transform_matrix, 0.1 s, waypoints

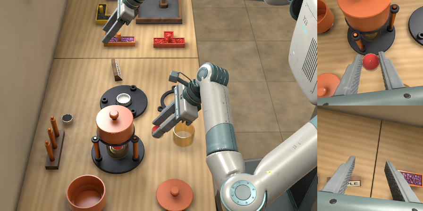R 725 -411 140, 58 -5 -82, -9 -100 0, 64. L 594 77 135, 57 -7 -82, -13 -99 -1, 37. Base. Camera 713 888 1122, -10 -67 -73, -99 14 1
right matrix: 0.813 -0.091 0.575 0.725 -0.076 -0.996 -0.050 -0.411 0.577 -0.003 -0.817 0.140; gripper: 0.064
left matrix: 0.810 -0.128 0.572 0.594 -0.109 -0.992 -0.069 0.077 0.576 -0.007 -0.817 0.135; gripper: 0.037
base: 0.000 0.000 0.000

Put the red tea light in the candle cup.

right matrix: 0.817 -0.085 0.571 0.726 -0.071 -0.996 -0.047 -0.411 0.573 -0.002 -0.820 0.140
left matrix: 0.790 -0.261 0.555 0.588 -0.218 -0.965 -0.144 -0.011 0.573 -0.007 -0.820 0.120; gripper: 0.034
